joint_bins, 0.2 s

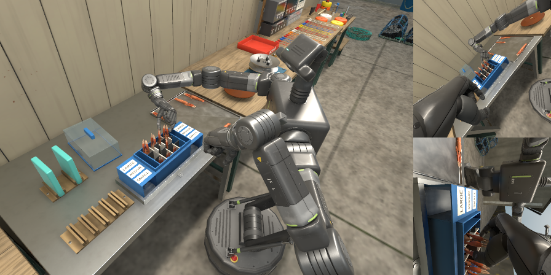R joints 84 18 -79 46 136 -105 -158, 509 -47 1010, 1 73 -68, -100 4 3, 23, tips 13 17 125, 15 66 126, 6 45 65, -10 42 57, -21 42 52. L joints -5 95 57 121 129 -91 -2, 262 302 1236, 0 0 -100, -65 76 0, 9, tips 15 -30 124, 16 -65 126, 6 -43 74, -10 -40 66, -21 -40 59. Torso joints 311. Base. Camera 300 783 1753, 2 -73 -68, -99 -9 7

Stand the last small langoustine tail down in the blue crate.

127 130 128 133 128 130 130 62 128 128 128 128 128 128 128 128 128 128 128 128 128 128 128 128 128 128 128 128 128 128 25 128 128 128 128 128 128 128 128 128 128 128 128 128 128 128 128 128 128 128
